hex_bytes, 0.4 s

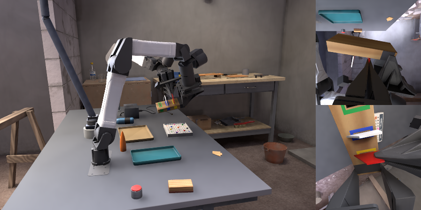R 106 231 1066, 21 85 48, -20 -44 87, 50. L 60 209 1077, 18 37 -91, 97 -19 12, 1. Camera 404, -1 23 97, 100 3 0

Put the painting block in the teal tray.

7FB7EF7FF8087FD7F77908008068197FC808805FFF
